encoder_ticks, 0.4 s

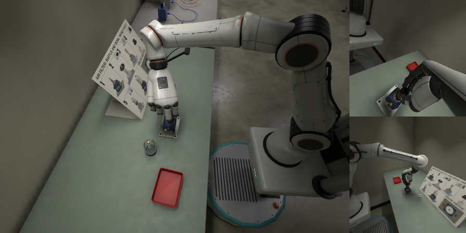R joints 21 29 79 -9 116 -167, 577 -88 132, -1 1 -100, -24 97 1, 18, tips 21 46 176, 34 85 178, 9 86 178, -15 61 80, -31 59 73. Torso joints 486. Base. Camera 543 301 722, 2 -53 -85, -100 -5 1
2282,2382,2949,1950,3367,148,18,21,46,176,34,85,178,9,86,178,-15,61,80,-31,59,73,486,0,0,2048

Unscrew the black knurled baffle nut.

2284,2378,2954,1964,3354,171,21,21,45,176,34,86,178,9,88,178,-15,61,79,-30,59,73,486,0,0,2048
